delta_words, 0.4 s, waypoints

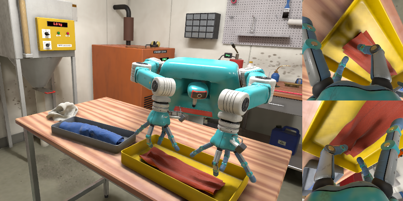R 32 384 744, -9 99 -13, -62 -16 -77, 35, tips 0 -24 123, 94 0 110, 0 25 123, -96 0 108. L 225 385 587, -10 99 -13, -63 -16 -76, 34, tips 0 24 123, 96 0 109, 0 -24 123, -96 0 108. Base. Camera 450, 1 28 96, 100 -4 0

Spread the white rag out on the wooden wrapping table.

R right 10 up 79 away 20 tipnear 2 tipleft 2 close 1t500500500i502500498m500500500r500500500 L right 16 up 78 away 13 tipnear 2 tipleft 1 close 1t500500500i500500500m500500500r499500500 B500500500
